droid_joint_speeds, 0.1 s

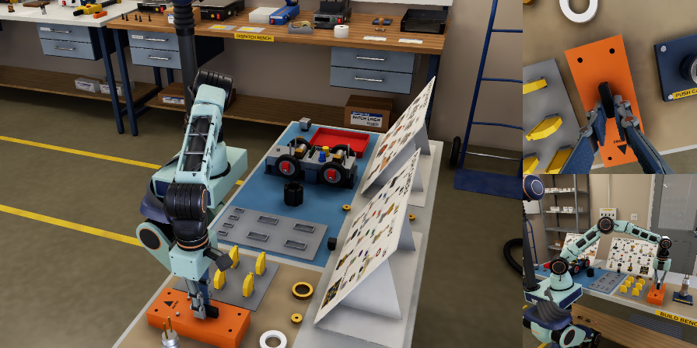R joints 52 46 -23 66 18 71 -75, 298 -552 62, 0 1 -100, 1 -100 -1, 13. Torso joints 245. Base. Camera 718 -1201 848, -33 79 -51, 93 37 -3

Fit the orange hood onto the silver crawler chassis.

[-0.28, 0.12, -0.55, 0.01, 0.44, 0.07, -0.24, 1.00, 0.004, 0.000, 0.000, 0.00]
